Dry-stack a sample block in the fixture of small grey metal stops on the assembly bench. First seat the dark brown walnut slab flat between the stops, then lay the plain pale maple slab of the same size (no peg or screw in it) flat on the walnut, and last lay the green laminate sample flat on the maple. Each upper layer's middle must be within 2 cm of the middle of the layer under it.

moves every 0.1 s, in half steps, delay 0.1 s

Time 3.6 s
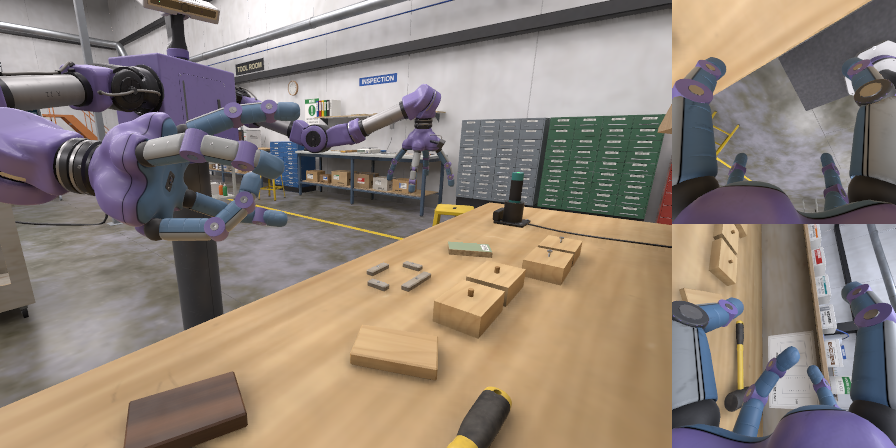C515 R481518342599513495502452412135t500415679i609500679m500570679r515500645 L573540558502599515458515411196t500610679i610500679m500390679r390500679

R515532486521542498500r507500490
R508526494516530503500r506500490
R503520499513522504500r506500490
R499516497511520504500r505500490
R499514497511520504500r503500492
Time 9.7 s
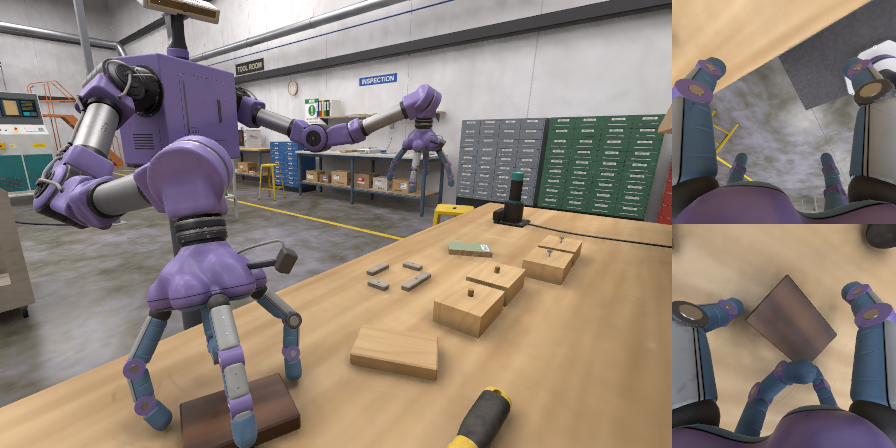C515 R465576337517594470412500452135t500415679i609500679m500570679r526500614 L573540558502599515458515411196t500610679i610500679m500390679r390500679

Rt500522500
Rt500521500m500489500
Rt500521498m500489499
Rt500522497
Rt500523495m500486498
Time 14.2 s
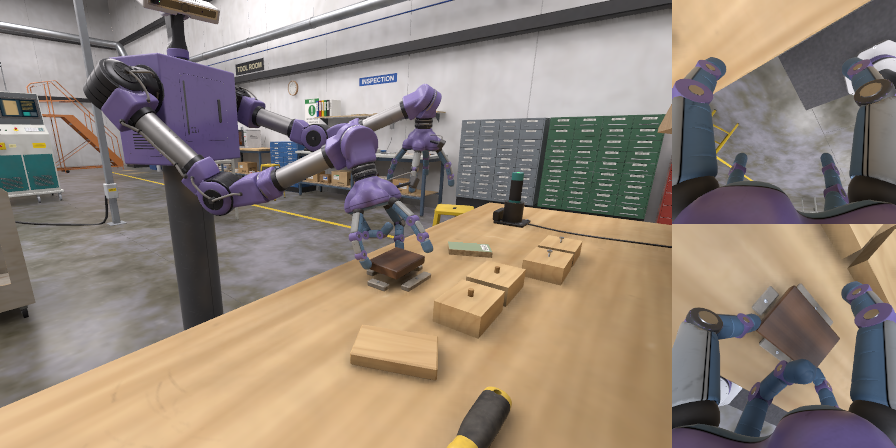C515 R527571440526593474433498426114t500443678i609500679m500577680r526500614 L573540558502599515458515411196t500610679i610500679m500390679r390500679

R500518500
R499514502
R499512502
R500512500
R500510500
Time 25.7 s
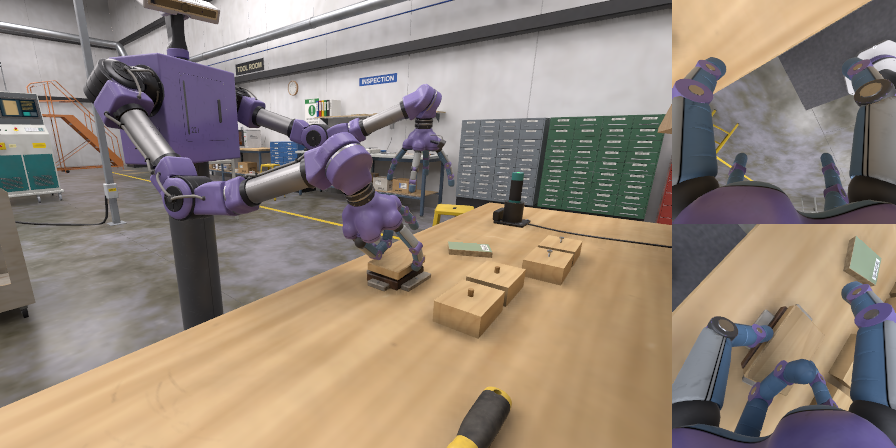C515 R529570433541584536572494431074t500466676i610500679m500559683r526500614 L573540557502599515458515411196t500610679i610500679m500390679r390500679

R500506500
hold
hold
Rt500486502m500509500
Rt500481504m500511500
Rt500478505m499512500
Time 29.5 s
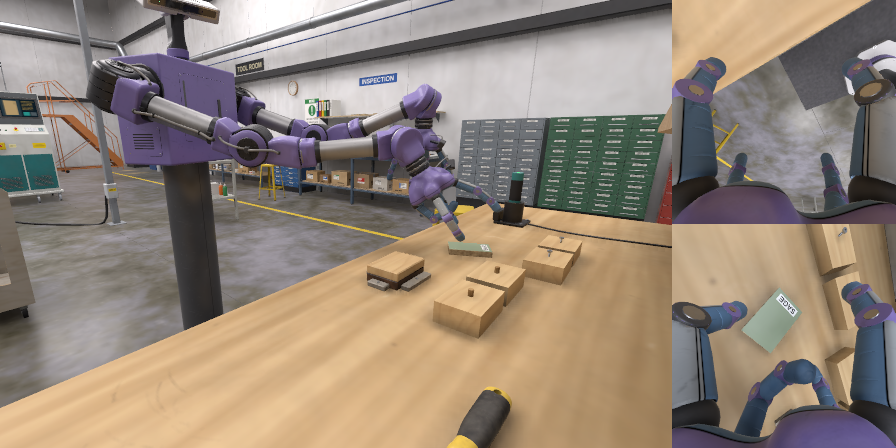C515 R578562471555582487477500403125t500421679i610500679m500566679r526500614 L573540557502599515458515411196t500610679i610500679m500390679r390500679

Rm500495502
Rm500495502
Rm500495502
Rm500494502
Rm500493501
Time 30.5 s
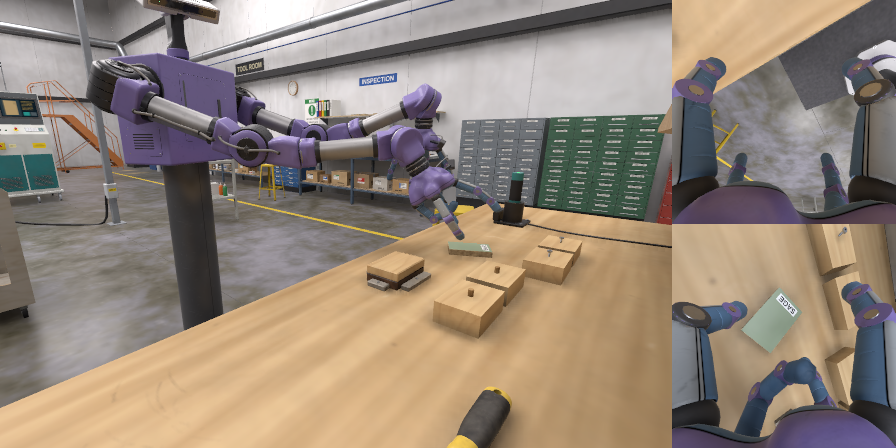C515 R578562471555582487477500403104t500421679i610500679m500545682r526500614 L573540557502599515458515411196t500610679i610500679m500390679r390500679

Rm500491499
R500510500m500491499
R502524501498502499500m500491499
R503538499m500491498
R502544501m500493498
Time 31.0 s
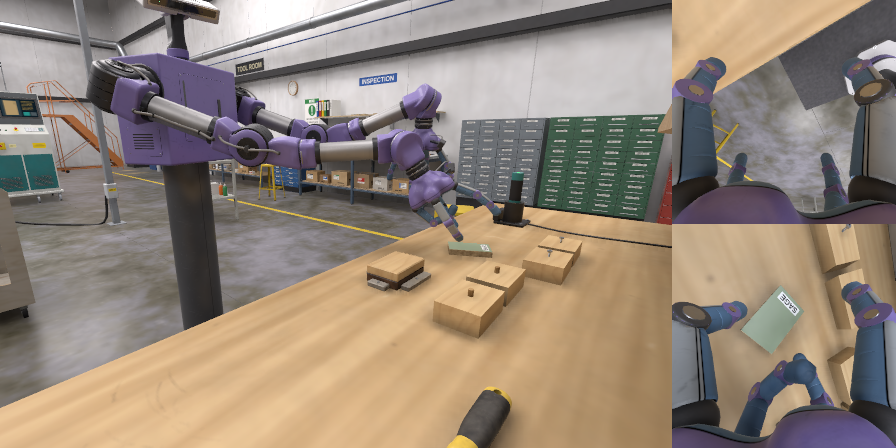C515 R579566471555582486476500403091t500421679i610500679m500532680r526500614 L573540557502599515458515411196t500610679i610500679m500390679r390500679

R500546500
R500540500
R500528500
R500518500
R502510501
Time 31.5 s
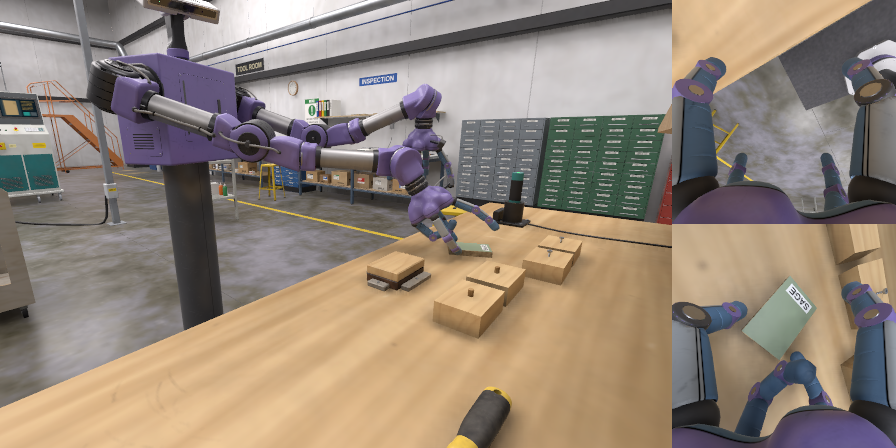C515 R579575471555582486476500403087t500421679i610500679m500528679r526500614 L573540557502599515458515411196t500610679i610500679m500390679r390500679

hold
R500500500
hold
hold
Rt500517500m500494500
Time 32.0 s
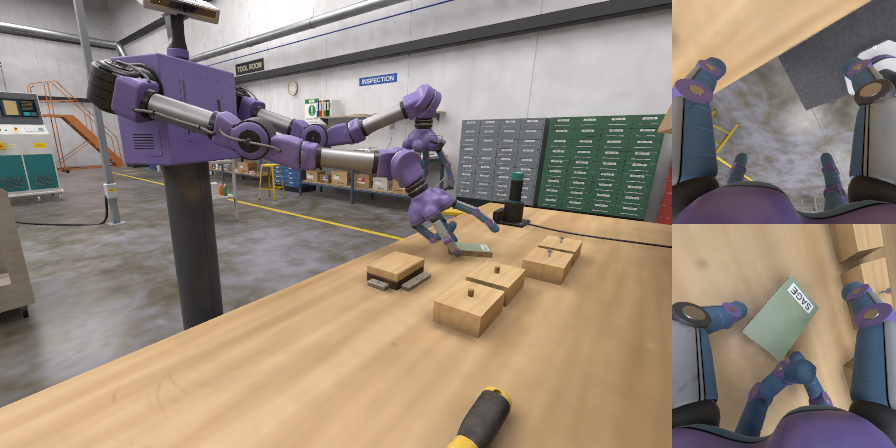C515 R579576471556582486476500403087t500421679i610500679m500528679r526500614 L573540557502599515458515411196t500610679i610500679m500390679r390500679

Rt500519500
Rt500518500m500494500
Rt500514500m500494500
Rt500516499
Rt500517498m500494500
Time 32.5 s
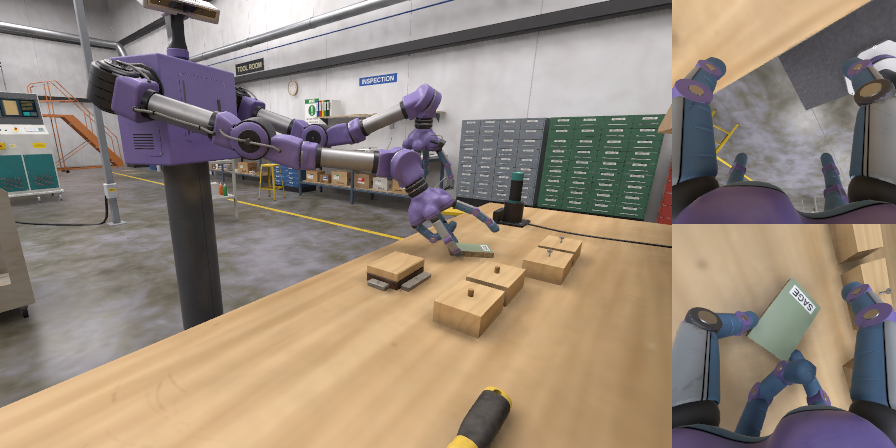C515 R579576471556582486476500403065t500441680i610500679m500526682r526500614 L573540557502599515458515411196t500610679i610500679m500390679r390500679

Rt500519497m499494500
Rt500520495m498494500
Rt500518494m497494500
Rt500514494m495494500
hold
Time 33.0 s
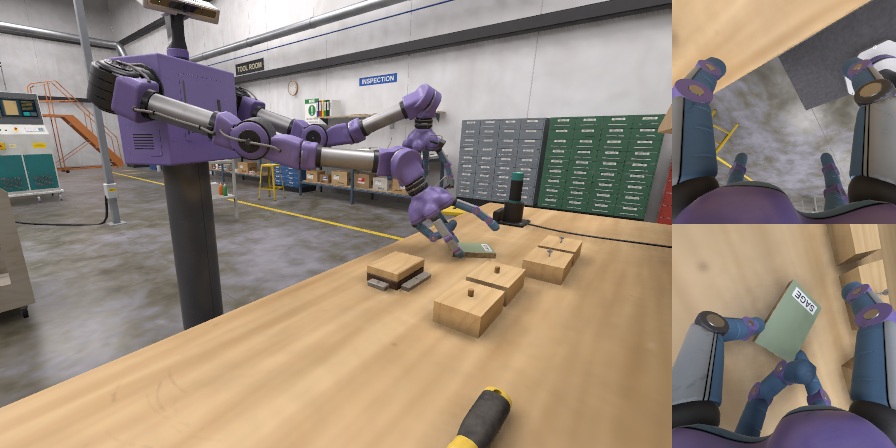C515 R579575471556582486476499403064t500452678i610500679m502535687r526500614 L573540558502599515458515411196t500610679i610500679m500390679r390500679

hold
hold
R498498499500500500500
R500484500
R499462497500498500500
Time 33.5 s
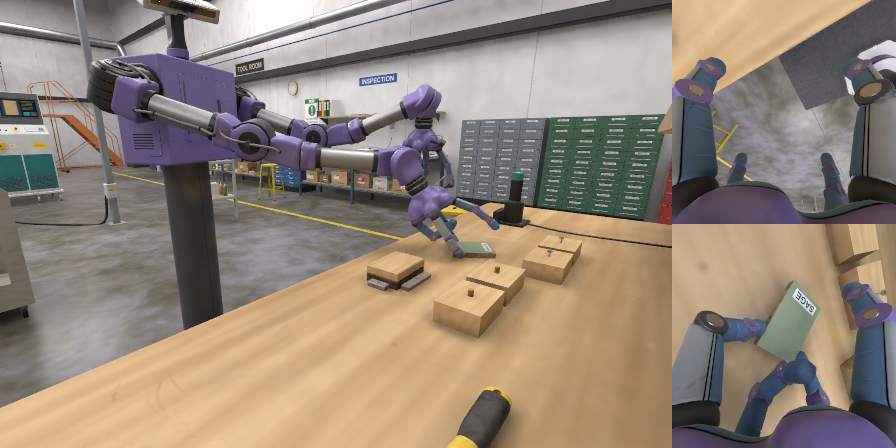C515 R579574471556582485476499403064t500454676i609500679m498538689r526500614 L573540557502599515458515411196t500610679i610500679m500390679r390500679

R494444492501496498500t500485504
R480444479500488500500t500479504
R465454466500480500500t500476503m500490497
R451466449500470500500t500491501m499496499
R439480436502464501500t500506500
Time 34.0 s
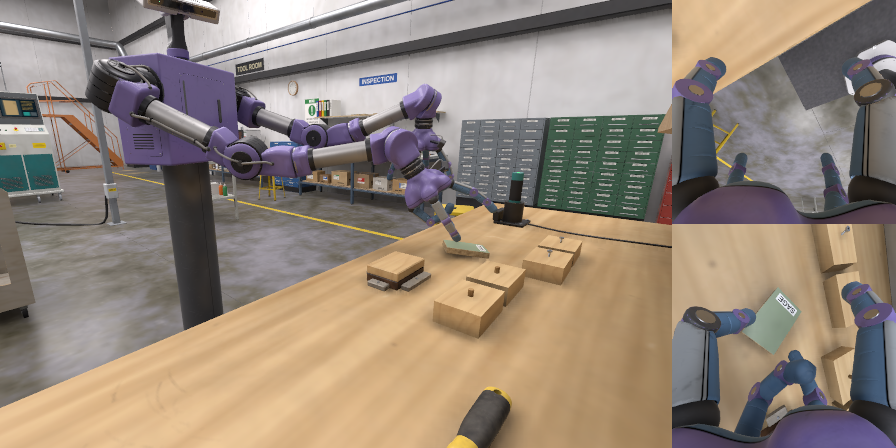C515 R572561465558581493490499400077t500430680i609500679m496527686r526500614 L573540557502599515458515411196t500610679i610500679m500390679r390500679

R442490439502466501500t500513499
R467498464500480500500t500512499m500499500
Rt500506499
Rt500503499
R500500500501500503500
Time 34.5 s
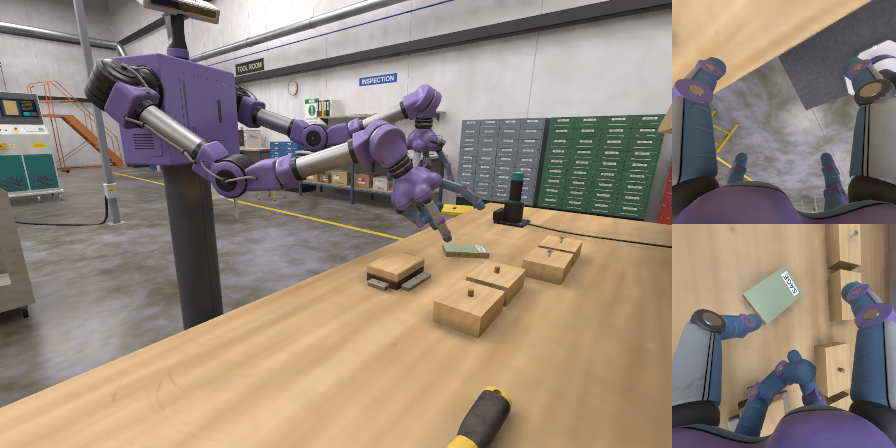C515 R565560457558581503506499400061t500445679i610500679m496526686r526500614 L573540558502599515458515411196t500610679i610500679m500390679r390500679

R500500500 L500500500
hold
R500500500 L500500500
R505500504500502500500
R513502513501504498500
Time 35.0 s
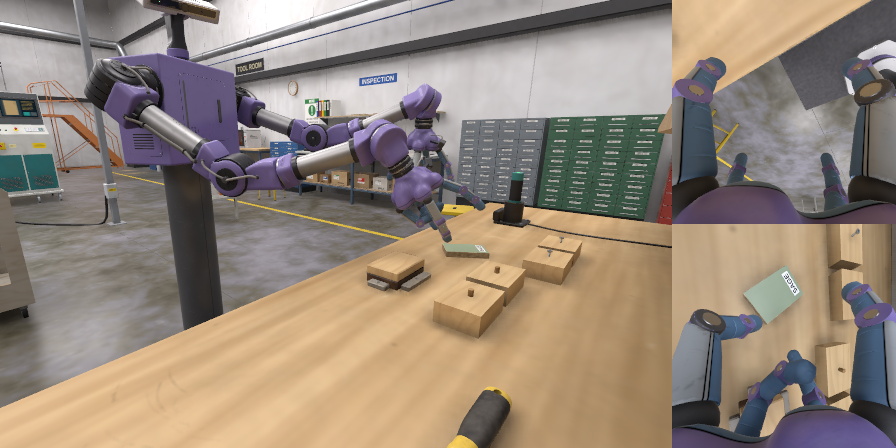C515 R565560457558582503506499400060t500445679i610500679m496526686r526500614 L573540557502599515458515411196t500610679i610500679m500390679r390500679

R529504526499510496500
R546508540500516494500
R557510552501518492500
R560510555499520489500
R550508546499518491500
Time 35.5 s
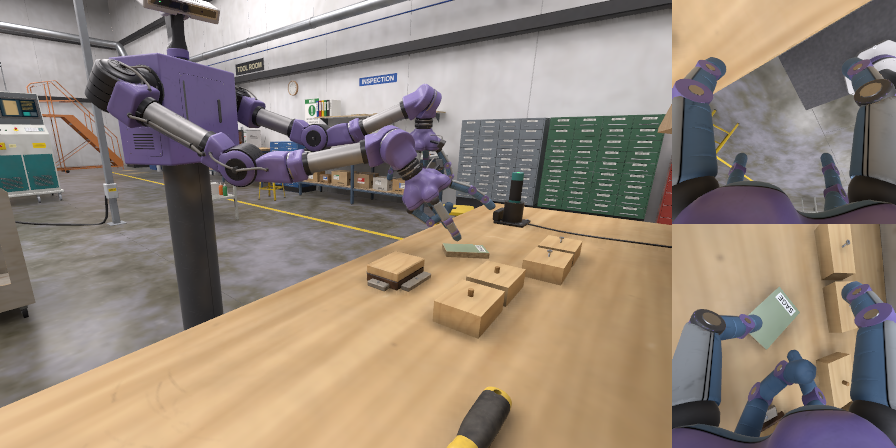C515 R577562468562578495492500400060t500445679i610500679m496526686r526500614 L573540557502599515458515411196t500610679i610500679m500390679r390500679

R534504532500512494500
R518502516
hold
hold
hold
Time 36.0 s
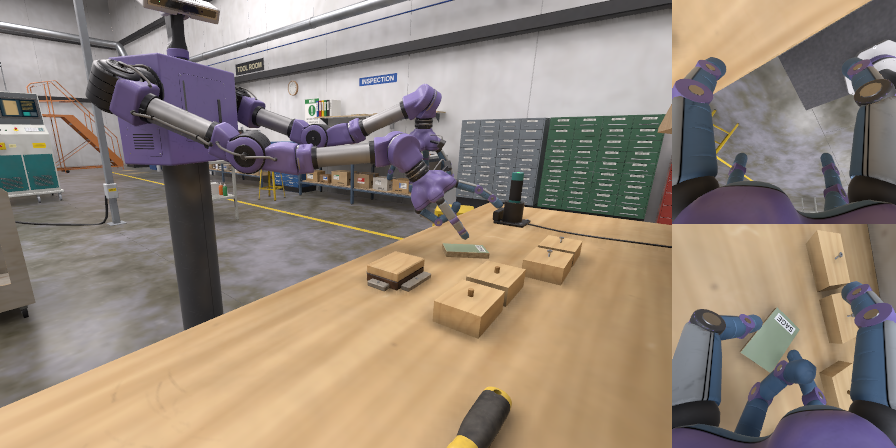C515 R582562472564577492487500401060t500445679i610500679m496526686r526500614 L573540557502599515458515411196t500610679i610500679m500390679r390500679

Rt500497500m504506500
hold
Rt500498500
Rm501506500
Rm501506500
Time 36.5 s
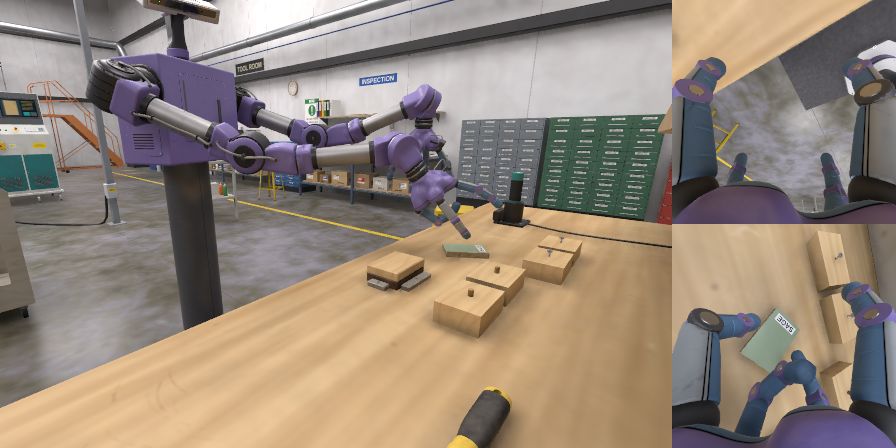C515 R582562472564577492487500401069t500443679i610500679m500532686r526500614 L573540557502599515458515411196t500610679i610500679m500390679r390500679

Rm500506500
Rm500506500
Rm500506500
Rm500506499
Rm500506499
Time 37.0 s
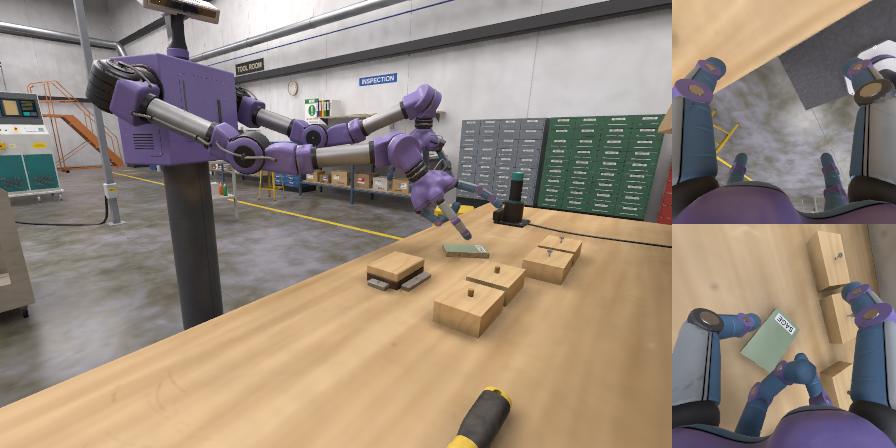C515 R582562472564577492487500401078t500443679i610500679m500540685r526500614 L573540557502599515458515411196t500610679i610500679m500390679r390500679

Rm500506499
Rm500506499
Rm500506499
R500508500m500506499
R500522500500502500500m500505499
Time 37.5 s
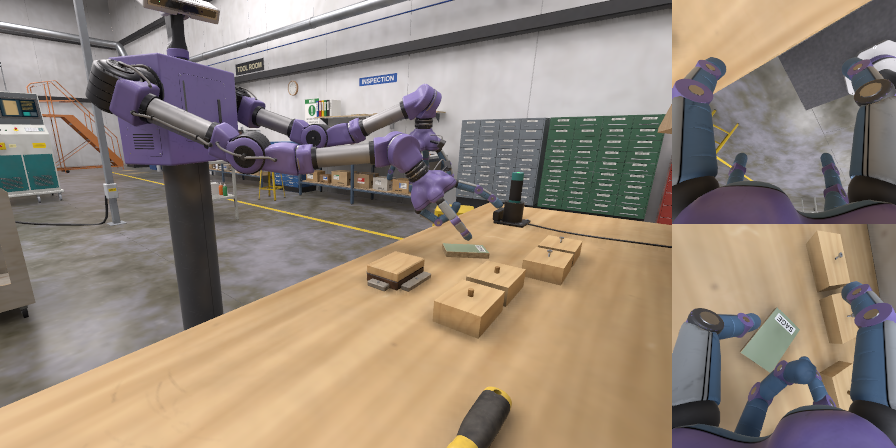C515 R582563472564577492487500401086t500443679i610500679m500549683r526500614 L573540557502599515458515411196t500610679i610500679m500390679r390500679

R500538500m500504499
R502546501m500501498
R500544500
R500538500m500498498
R500528500m500497498
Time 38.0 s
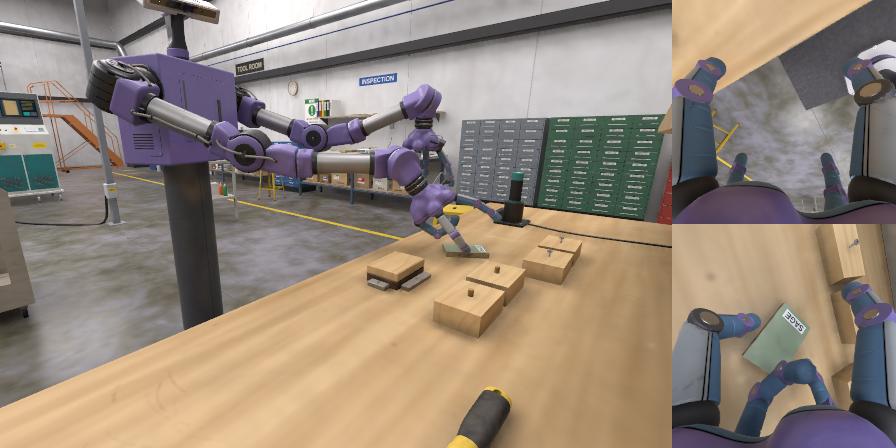C515 R582573472564577491486500401088t500443679i610500679m500551681r526500614 L573540557502599515458515411196t500610679i610500679m500390679r390500679

R500518500m500496498
R500508500
R500504500m500499499
hold
hold
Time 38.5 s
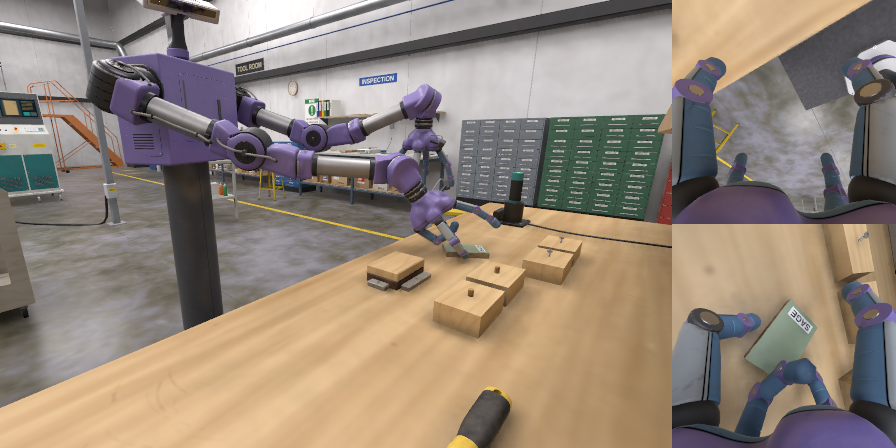C515 R582576472564577491486500401085t500443679i610500679m500547679r526500614 L573540557502599515458515411196t500610679i610500679m500390679r390500679

hold
Rt500510502m500495501
hold
Rt500511501m500495501
Rt500514499m500493501
Rt500513498m500493500
Rt500516497m500492499
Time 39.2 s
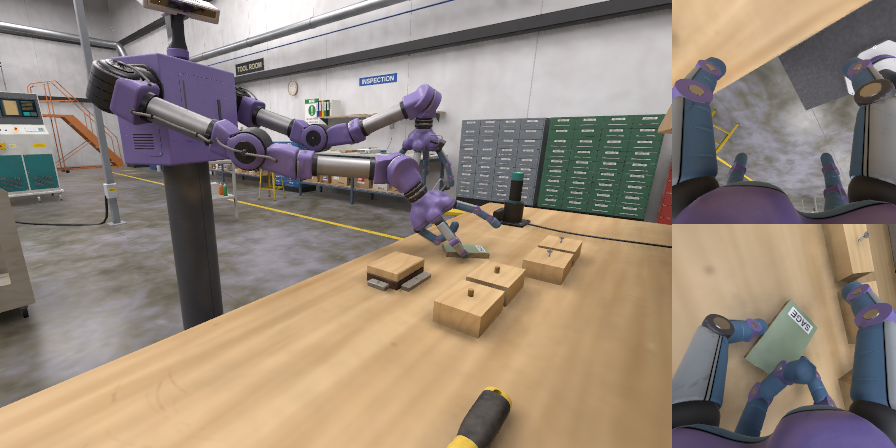C515 R582576472564577491486500401066t500457681i610500679m500543681r526500614 L573540557502599515458515411196t500610679i610500679m500390679r390500679

Rt500517495m500489497
Rt500519494
Rt500521491
Rt500521490
Rt500519490
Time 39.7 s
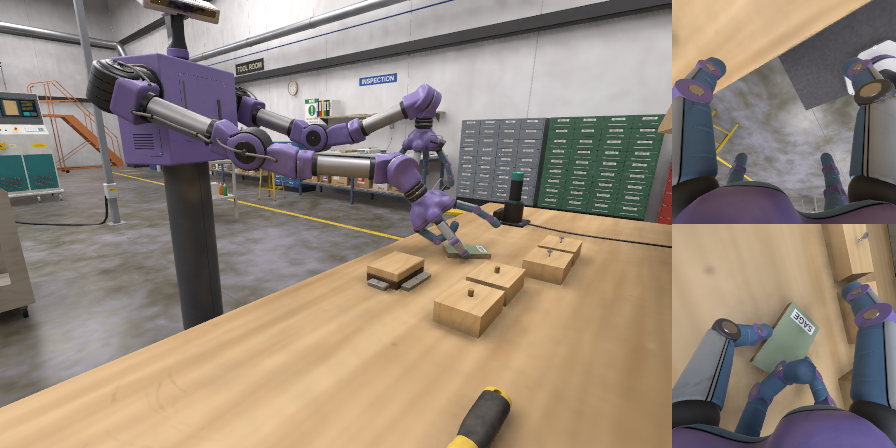C515 R582576472564577491486500401064t500466679i610500679m501550683r526500614 L573540557502599515458515411196t500610679i610500679m500390679r390500679

R500502500500500500500
hold
hold
R500488500
R498474499500500500500
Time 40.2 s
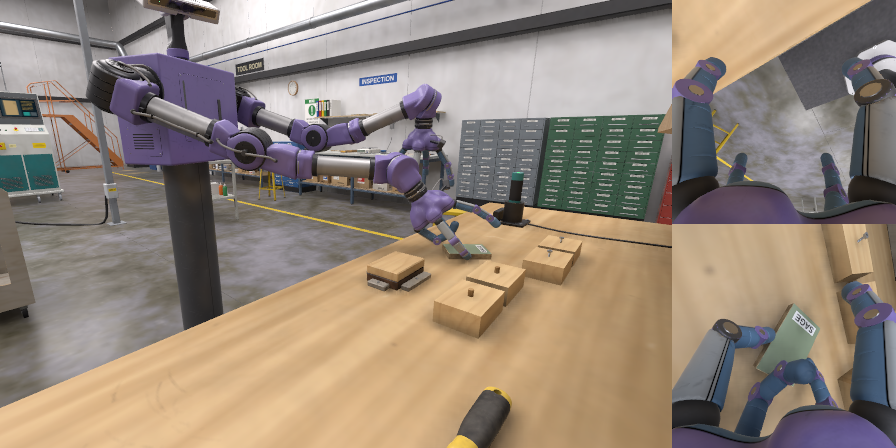C515 R582576472564577491486500401064t500469677i609500679m502553684r526500614 L573540557502599515458515411196t500610679i610500679m500390679r390500679

R494450494500498500500
R485438487500492500500
R467442471500482500500
R451454457500474500500
R436470444500466500500
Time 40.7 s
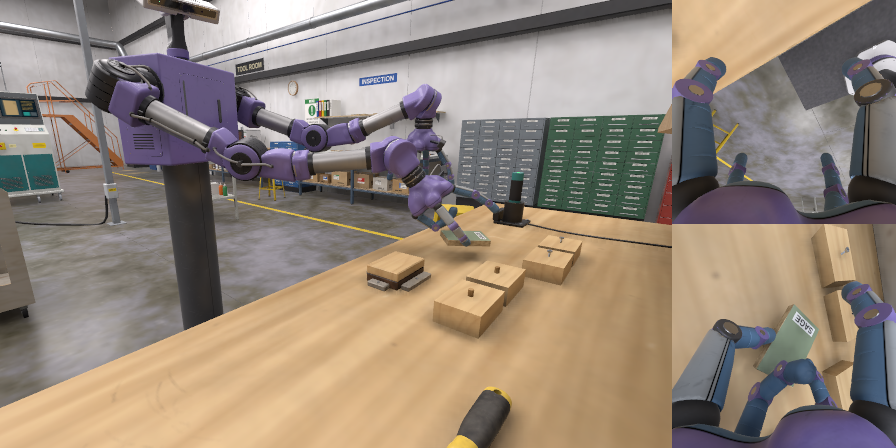C515 R577563468564577496495499400064t500470677i610500679m500554684r526500614 L573540558502599515458515411196t500610679i610500679m500390679r390500679

R426482436500460500500
R419490430500456500500
R420492428502456501500
R420494428502456501500
R418494428501454503500
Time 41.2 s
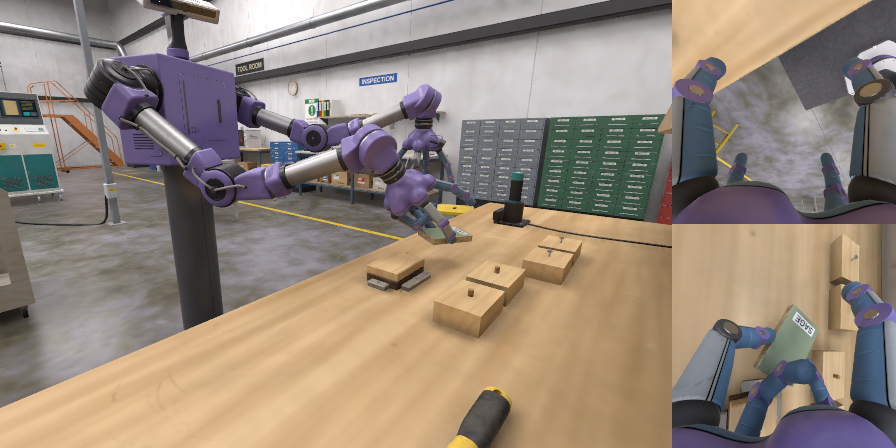C515 R557559452562576519530499405064t500470677i610500679m500554684r526500614 L573540557502599515458515411196t500610679i610500679m500390679r390500679

R417494425501454503500
R415492424502454501500
R420494428502456501500
R430494438501460503500
R450496453501470503500
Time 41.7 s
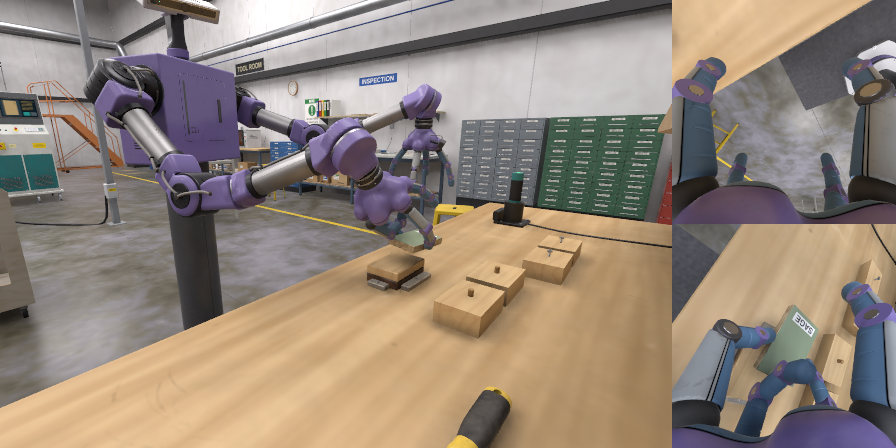C515 R535558435549576541565499424064t500470677i609500679m500554684r526500614 L573540557502599515458515411196t500610679i610500679m500390679r390500679

R468496469500480500500
R484498484500490500500
R494500494
hold
hold
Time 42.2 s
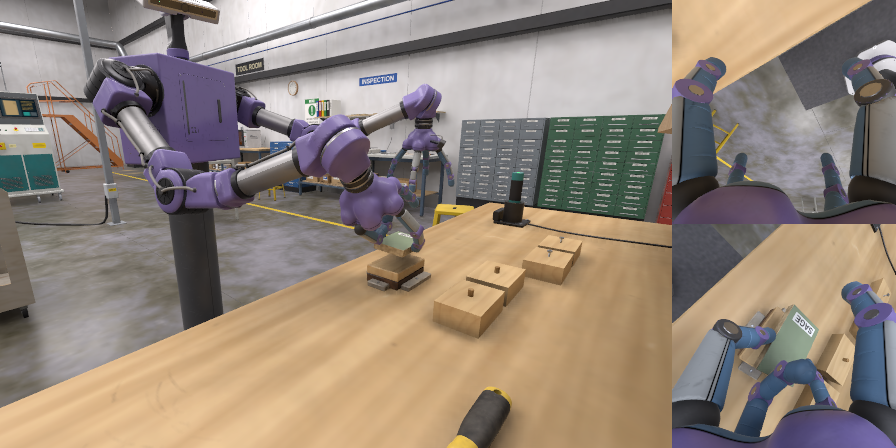C515 R529557429544576547574499433064t500470677i610500679m500554684r526500614 L573540557502599515458515411196t500610679i610500679m500390679r390500679

hold
R492522506499508491500
R486540512497514484500
R484540510498512487500
R494524504
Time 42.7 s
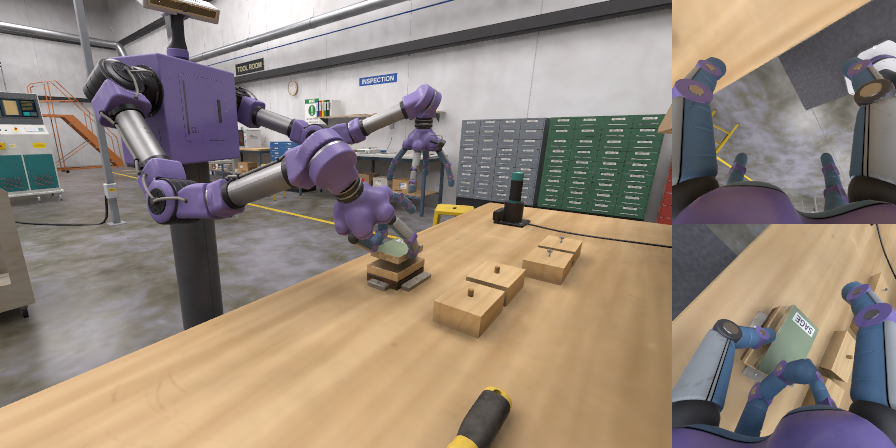C515 R527563431552574543569493428064t500470677i610500679m500554684r526500614 L573540557502599515458515411196t500610679i610500679m500390679r390500679

R500518500
R500514500
R500510500
hold
R500502500
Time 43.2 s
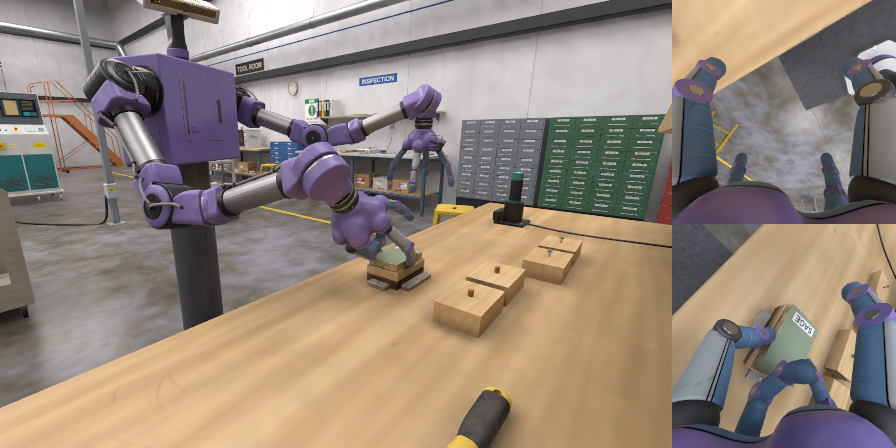C515 R527566431553573543569493428064t500470677i610500679m500554684r526500614 L573540557502599515458515411196t500610679i610500679m500390679r390500679

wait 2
Rt500495500m500509500
Rt500493500m499510500
Rt500491500m499510500
Rt500496501m499506499
Rt500499502m500503498
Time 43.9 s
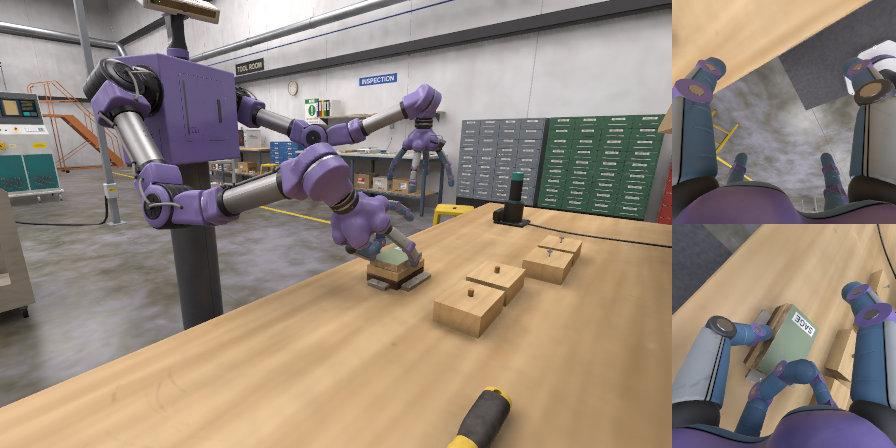C515 R527566431553573543569493428082t500462677i610500679m500564684r526500614 L573540557502599515458515411196t500610679i610500679m500390679r390500679

Rt500501502m500503498
Rm500502498
Rm500500498
hold
Rm500497498
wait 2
R500488500
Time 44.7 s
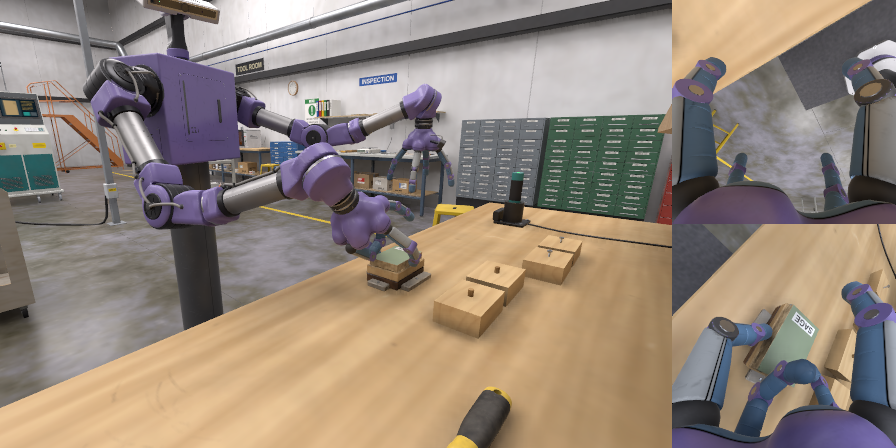C515 R527566431553573543569493428079t500463679i610500679m500562679r526500614 L573540557502599515458515411196t500610679i610500679m500390679r390500679

R497472501
R492444499
R479424500
R451416495
R422420494t500499500
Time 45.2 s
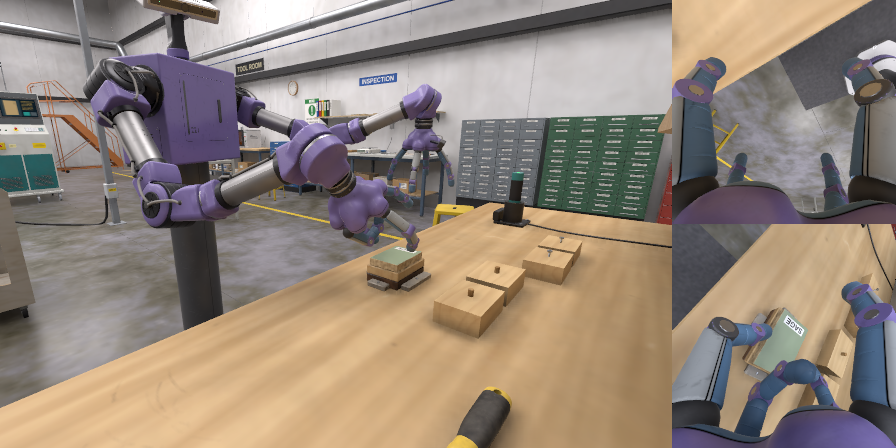C515 R524554431553573542568492427079t500463679i610500679m500562679r526500614 L573540557502599515458515411196t500610679i610500679m500390679r390500679

R402430492
R396440492501498503500
R402450492
R414458493
R438472497
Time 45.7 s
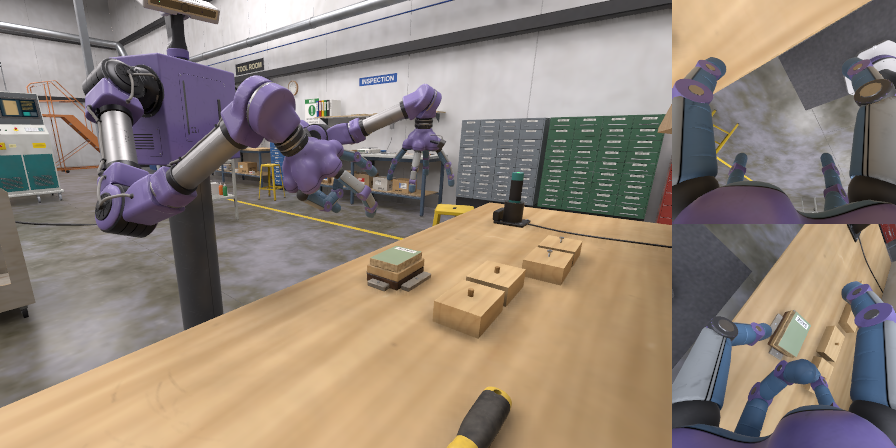C515 R499537429553574542568492427080t500462679i610500679m500562679r526500614 L573540557502599515458515411196t500610679i610500679m500390679r390500679

R461482498
R482492498
hold
hold
hold
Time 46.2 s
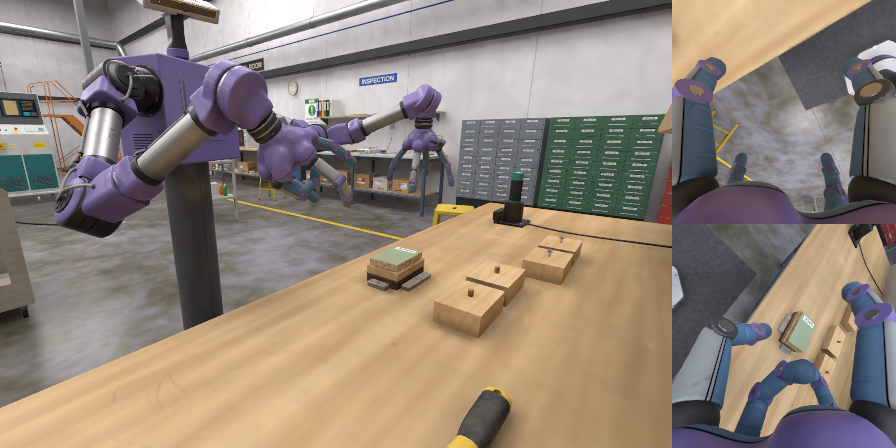C515 R492534429552574543569493428080t500462679i610500679m500562679r526500614 L573540557502599515458515411196t500610679i610500679m500390679r390500679

hold
hold
hold
hold
hold
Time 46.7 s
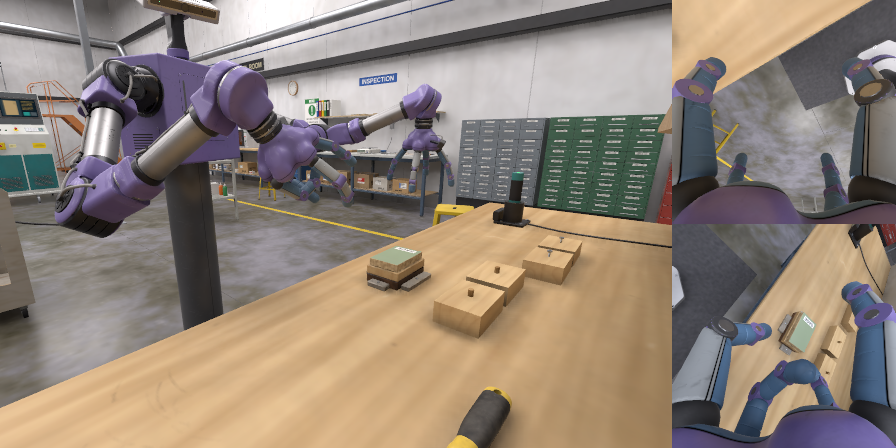C515 R492534429552574543569493428080t500462679i610500679m500562679r526500614 L573540557502599515458515411196t500610679i610500679m500390679r390500679

hold
hold
hold
hold
hold
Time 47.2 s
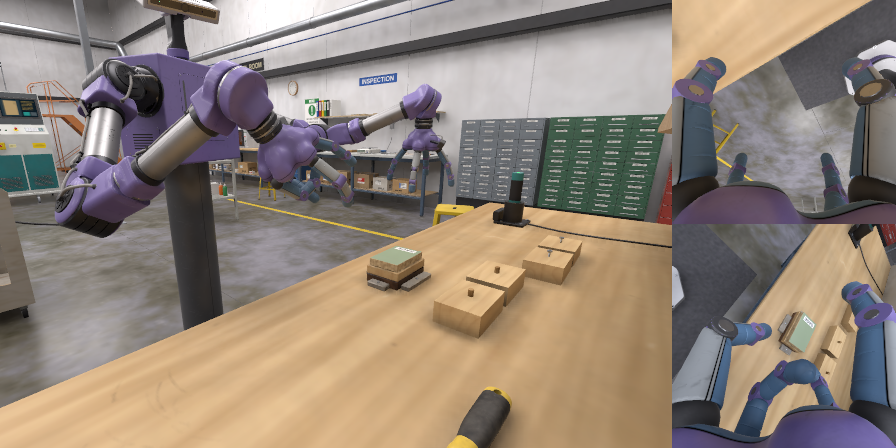C515 R492534429552574543569493428080t500462679i610500679m500562679r526500614 L573540557502599515458515411196t500610679i610500679m500390679r390500679

done
